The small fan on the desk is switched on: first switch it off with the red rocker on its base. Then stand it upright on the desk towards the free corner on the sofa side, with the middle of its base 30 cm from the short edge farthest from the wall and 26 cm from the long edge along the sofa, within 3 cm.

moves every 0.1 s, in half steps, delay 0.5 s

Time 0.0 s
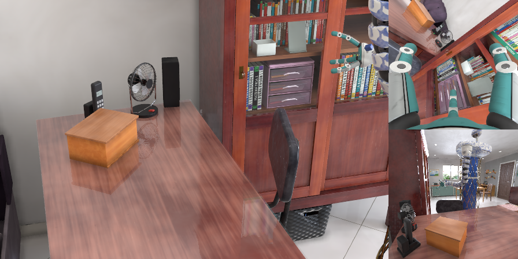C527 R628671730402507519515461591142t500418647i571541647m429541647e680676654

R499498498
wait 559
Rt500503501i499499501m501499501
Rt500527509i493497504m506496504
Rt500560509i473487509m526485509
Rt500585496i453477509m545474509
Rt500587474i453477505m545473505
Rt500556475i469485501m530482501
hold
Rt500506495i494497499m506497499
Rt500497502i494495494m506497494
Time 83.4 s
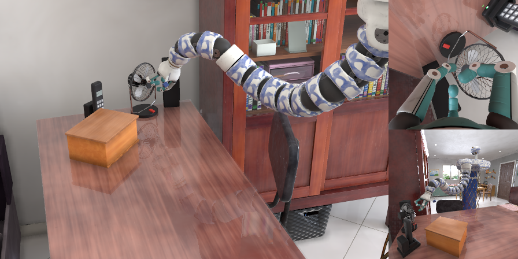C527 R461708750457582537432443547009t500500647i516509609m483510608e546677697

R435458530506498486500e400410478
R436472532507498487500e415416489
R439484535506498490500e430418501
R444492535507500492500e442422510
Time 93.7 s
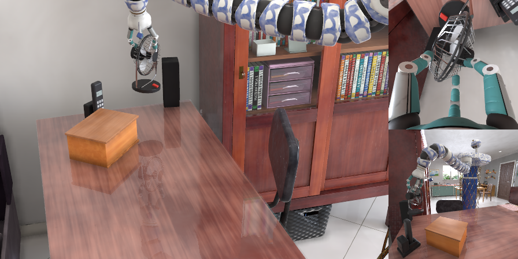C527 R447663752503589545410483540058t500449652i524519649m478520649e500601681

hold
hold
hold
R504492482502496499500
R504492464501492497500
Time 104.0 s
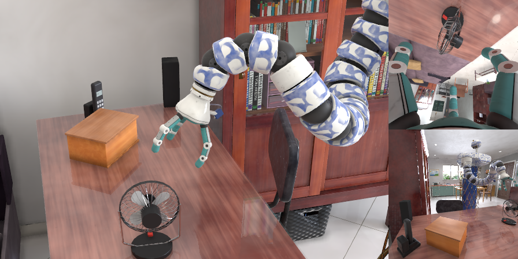C527 R485667546457589482520490403132t500412644i558534647m442534646e570636542

hold
hold
hold
hold
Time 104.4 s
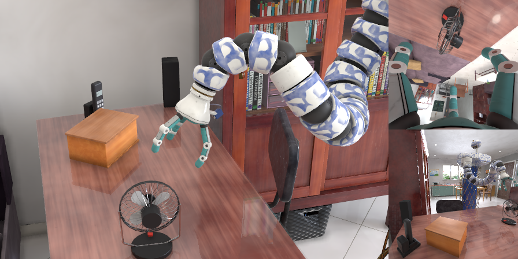C527 R485667546457589482520490403132t500412644i558534647m442534646e570636542

hold
hold
hold
hold
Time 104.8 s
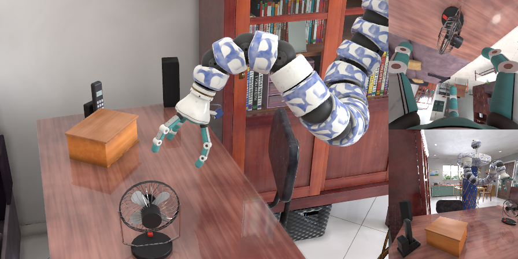C527 R485667546457589482520490403132t500412644i558534647m442534646e570636542

done
